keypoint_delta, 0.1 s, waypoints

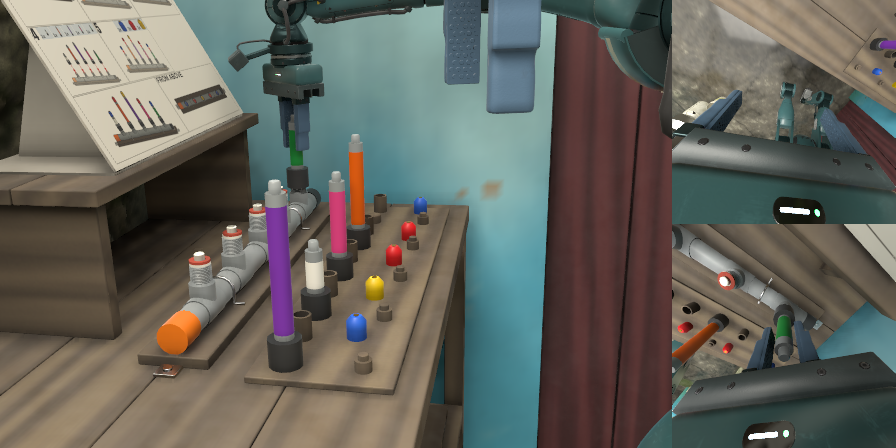R -72 220 1177, 1 100 0, -55 0 83, 29. L 77 43 407, 0 100 0, -2 0 100, 110. Base. Camera 365, -1 29 96, 100 4 0

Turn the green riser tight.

R500500499519499528479499477 L500500501 B500500500
